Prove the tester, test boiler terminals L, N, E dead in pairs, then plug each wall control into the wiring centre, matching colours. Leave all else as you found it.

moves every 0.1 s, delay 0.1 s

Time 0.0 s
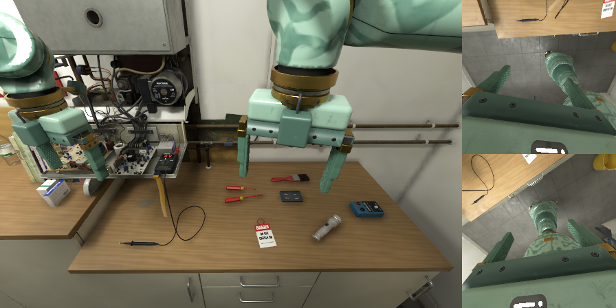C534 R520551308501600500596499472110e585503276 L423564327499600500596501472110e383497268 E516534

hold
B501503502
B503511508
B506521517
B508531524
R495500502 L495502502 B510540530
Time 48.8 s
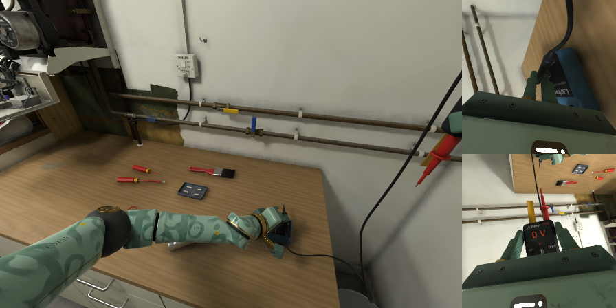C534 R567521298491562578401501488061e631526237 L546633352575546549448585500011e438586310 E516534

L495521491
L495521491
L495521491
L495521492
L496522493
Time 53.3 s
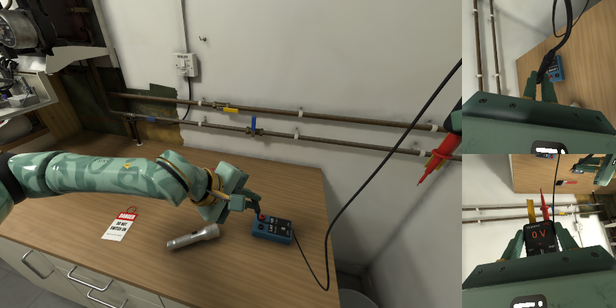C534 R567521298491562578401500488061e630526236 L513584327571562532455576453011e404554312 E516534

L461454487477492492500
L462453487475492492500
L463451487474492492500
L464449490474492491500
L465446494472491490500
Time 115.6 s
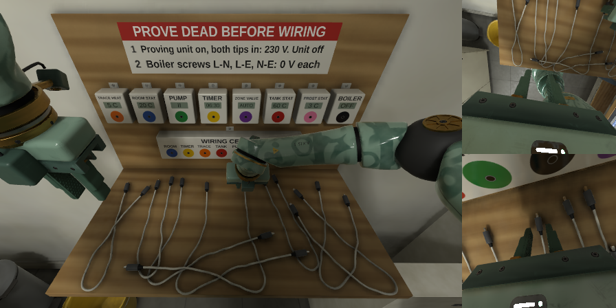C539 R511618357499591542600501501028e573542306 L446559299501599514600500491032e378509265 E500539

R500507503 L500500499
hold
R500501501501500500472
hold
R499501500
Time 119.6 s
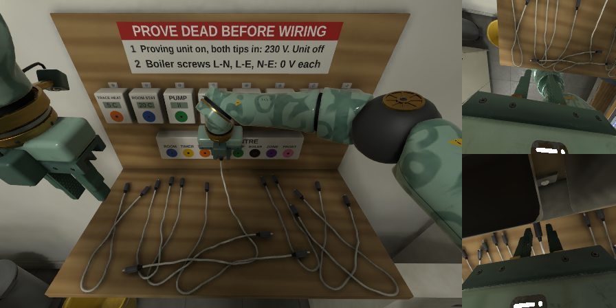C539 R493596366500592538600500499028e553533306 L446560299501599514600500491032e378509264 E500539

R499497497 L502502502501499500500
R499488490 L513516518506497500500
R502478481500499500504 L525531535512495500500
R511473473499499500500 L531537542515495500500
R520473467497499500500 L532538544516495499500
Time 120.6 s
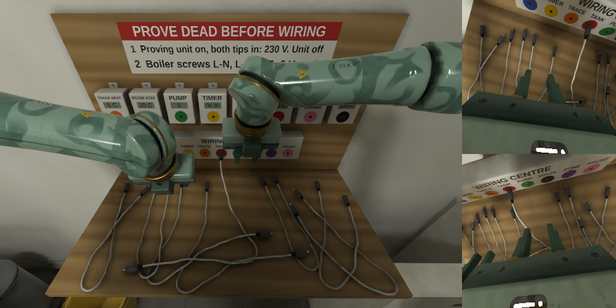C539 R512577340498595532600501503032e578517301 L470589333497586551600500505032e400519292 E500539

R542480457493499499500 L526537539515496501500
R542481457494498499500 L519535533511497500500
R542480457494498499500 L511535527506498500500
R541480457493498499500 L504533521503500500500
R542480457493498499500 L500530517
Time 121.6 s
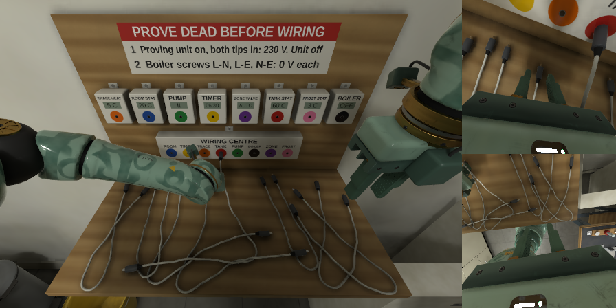C539 R552558300498599515600501509032e620511270 L480614355493575566599500510032e420542305 E500539

R500500500
hold
hold
hold
L500505501500500500496
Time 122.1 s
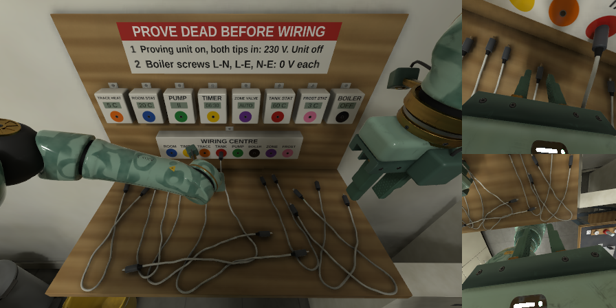C539 R552559300499599514600500508032e621511269 L480614355493575566599500510032e420542304 E500539

L502511501
L502513502
L500511503
L499507502
hold
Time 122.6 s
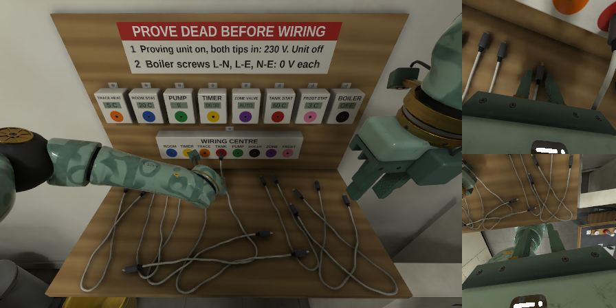C539 R552559300499599514600500508032e621511269 L481620356493575565599500510028e422546304 E500539

hold
hold
L500501500500500500472
hold
hold
hold
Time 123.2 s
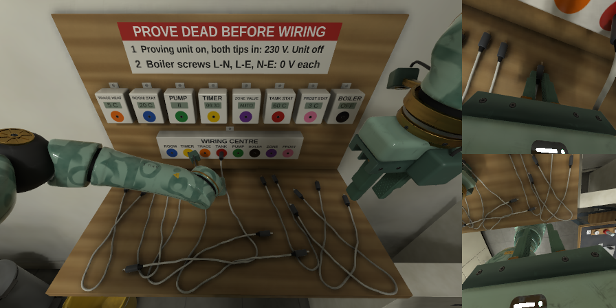C539 R552559300499599514600500508032e621511269 L481620356493575566599500510012e422546305 E500539

hold
hold
L501489495e499490500
L501476489e497481500
L503467479e494476499
L505464471500501500500e495475498
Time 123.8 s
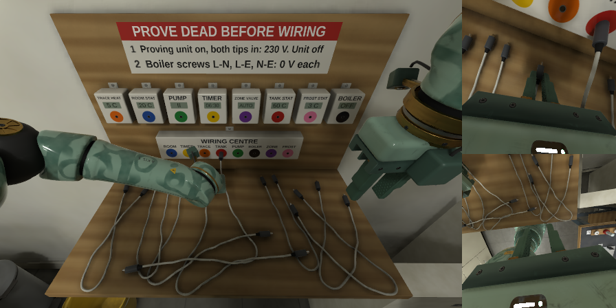C539 R552559299499599514600500508032e621511269 L481613352493575566599500510012e421542304 E500539

L508462466500502500500e500472498
L514463466500502500500
L530471476499503500500
L545479489499504500500
L547491505499504500500
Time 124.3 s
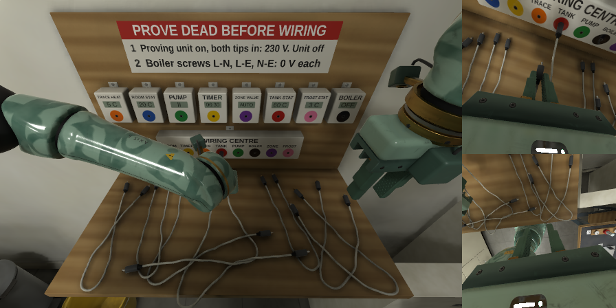C539 R552558299499599514600500508032e621511269 L491595338497575566600499506012e423528304 E500539

R500500500 L540499520500503500500
L524504531500503500500
L509505536
L501503535
L499501531
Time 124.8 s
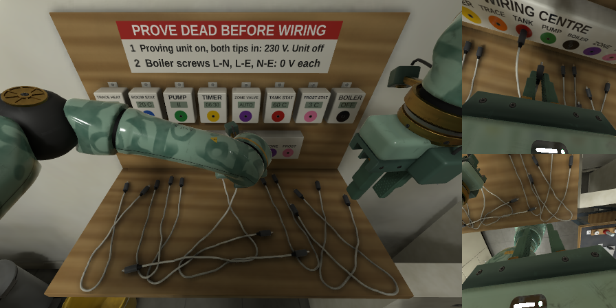C539 R552558299499599514600500508032e621510269 L505596351499576565600500502012e437532306 E500539

L499500519
hold
hold
hold
hold
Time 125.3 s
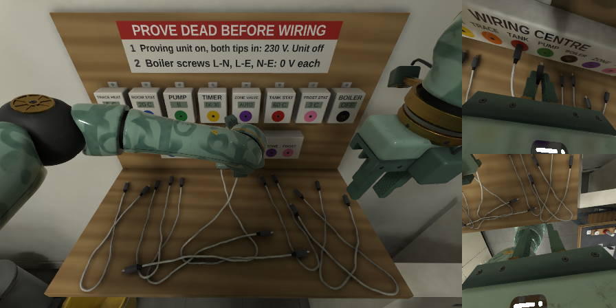C539 R552558299499599514600500508032e621510269 L505596358499575566600500501012e438535306 E500539

L501498504500500499500
L501496508
L501496510
L501497511499500500500
L501499511
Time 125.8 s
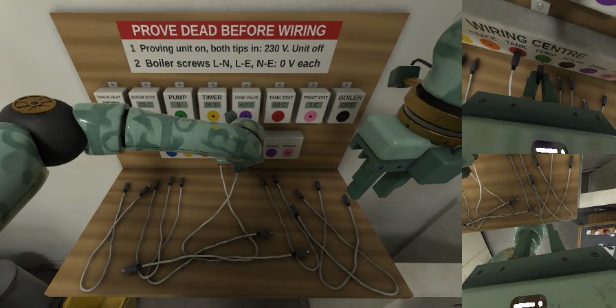C539 R552558299499599514600500508032e621510269 L506595361500576565600499501012e438535306 E500539

L500499511e502500499
L499499513e502500499
L499499515e504502500
L499500512502500500500e501502500
hold
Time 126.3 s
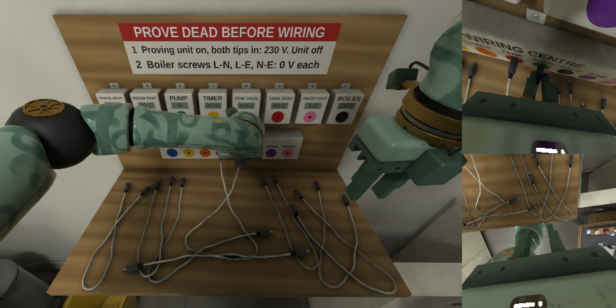C539 R552558300499599514600500508032e621511270 L506595366500577563600500501012e440536308 E500539

hold
hold
L499500506501500500500
L500500502500500499516
L500500501
hold
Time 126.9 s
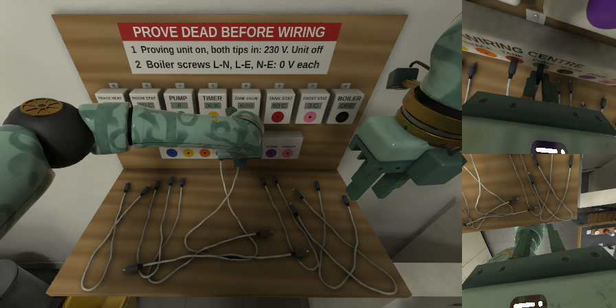C539 R552559300499599514600500508032e621511269 L506595366500578563600499501026e440536307 E500539

hold
L500497496501500500503
L500487489
L497477480499500500500
L485480470498500500500
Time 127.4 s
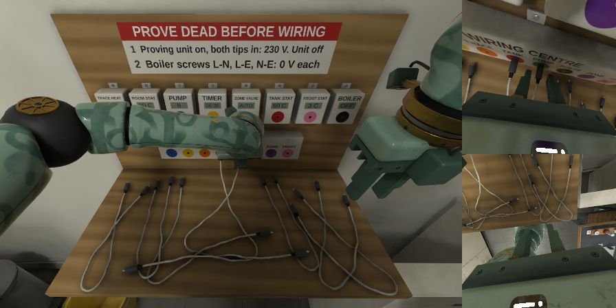C539 R552559300499599514600500508032e621511269 L506593364501577564600499501031e438534306 E500539

L470491464496499500500
L457503464494498501500
L450512468492498501500
L444518481491497500500
L440521495491497500500e451508484
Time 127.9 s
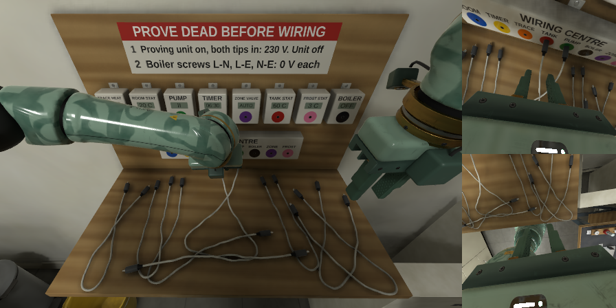C539 R552559300499599514600500508032e621511269 L489590347500582557600499502031e420528303 E500539

L443523510491498500500
L449524520492498500500
L464528523495498500500
L479531523497499500500
L491532521
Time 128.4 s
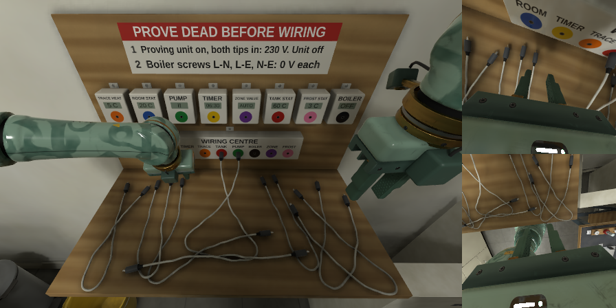C539 R552559300499599514600500508032e621511269 L462604352498589545600499507031e401536296 E500539

L497530517
L500518510
L501505503
hold
hold
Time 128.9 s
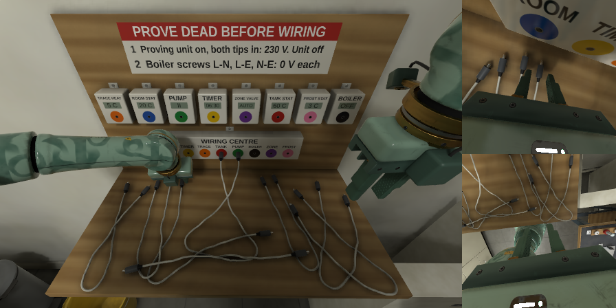C539 R552559300499599514600500508032e621511269 L460615360498590544600499507031e403544297 E500539

hold
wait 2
L501499499
hold
hold
L500500500
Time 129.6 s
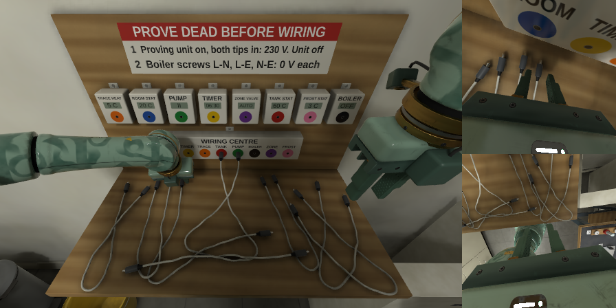C539 R552559300499599514600500508032e621511269 L460615360498590544600499507031e403544298 E500539

hold
L500503501500500500497
L500508502
L500512503
L500512504
L500509503
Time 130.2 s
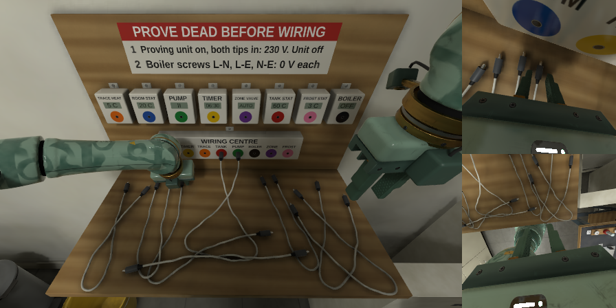C539 R552559300499599514600500508032e621511269 L460619361498590544600499507028e404546298 E500539

L500504501
hold
hold
L499501500500500500472
hold
hold
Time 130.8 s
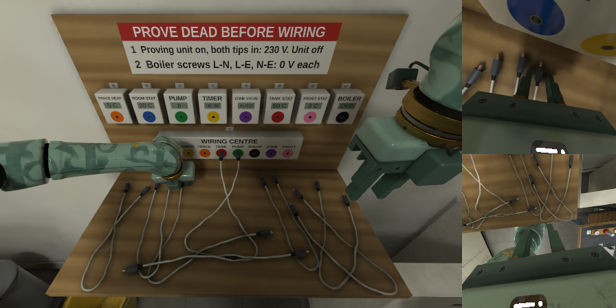C539 R552559300499599514600500508032e621511269 L460620361498590544600499507027e405547298 E500539

L501501501500500500500
hold
hold
hold
L501491492
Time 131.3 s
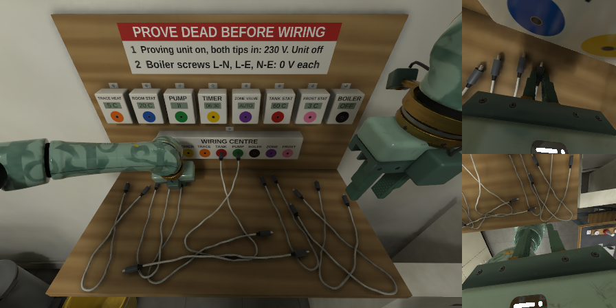C539 R552559300499599514600500508032e621511269 L460621362497590544600500507012e405547299 E500539

L502481484
L508471480500501500500
L516465478499502500500e499475500
L526462479499502500500
L533463484499503500500
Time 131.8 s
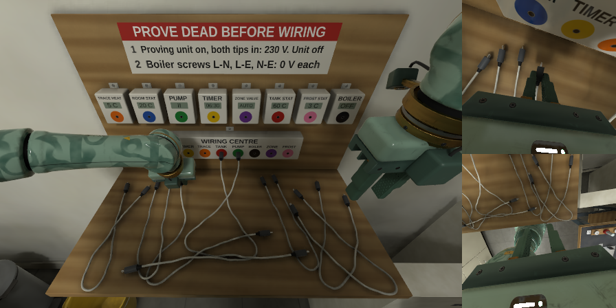C539 R552559300499599514600500508032e621511269 L464610354498590544600499505012e403540297 E500539

L537469496499504500500
L535477508499504500500
L522488520499503500500
L508495526
L500499518
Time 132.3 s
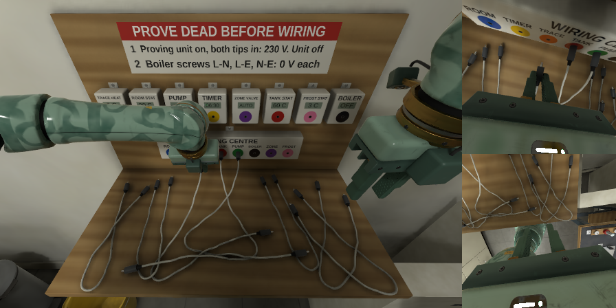C539 R552558300499599514600500508032e620511269 L480596354500591542600500500012e414532302 E500539

hold
L500499500
hold
L500500500
L499500504
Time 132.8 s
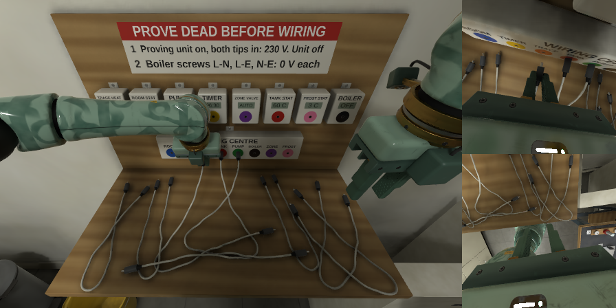C539 R552558300499599514600500508032e621511269 L480595359501591542600500499012e416533303 E500539

L499500507
L500500509
L500500509
L500499510
L500499511
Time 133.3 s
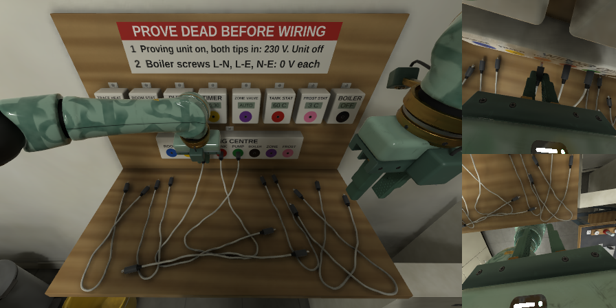C539 R552558300499599514600500508032e621511269 L480596363501591542600500499012e418534303 E500539

L500500512
L500500513
L500500511
hold
hold
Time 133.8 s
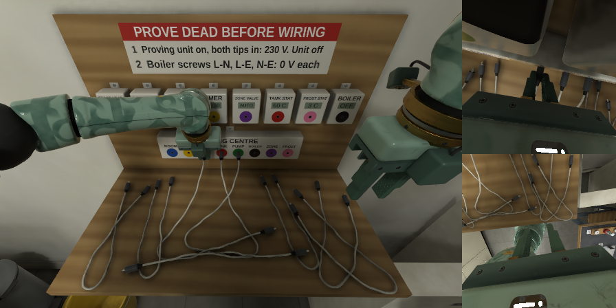C539 R552558300499599514600500508032e621511270 L480596367500591541600500499012e421535305 E500539

L500499504501499500500
L500500501500499500516
L500500500
hold
hold
